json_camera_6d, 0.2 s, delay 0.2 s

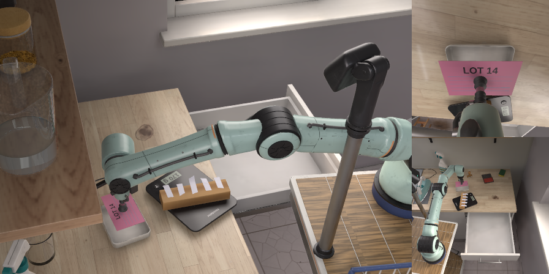R -216 188 1521, -4 75 66, -65 -52 55, 0. Camera 1369, 4 -75 -66
{"arm": {"position": [-0.216, 0.188, 1.521], "rotation": [-0.762, 0.408, -0.503, -0.646, -0.524, 0.554], "gripper": 0.000}}

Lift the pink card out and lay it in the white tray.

{"arm": {"position": [-0.218, 0.218, 1.546], "rotation": [-0.757, 0.412, -0.507, -0.653, -0.520, 0.551], "gripper": 0.000}}
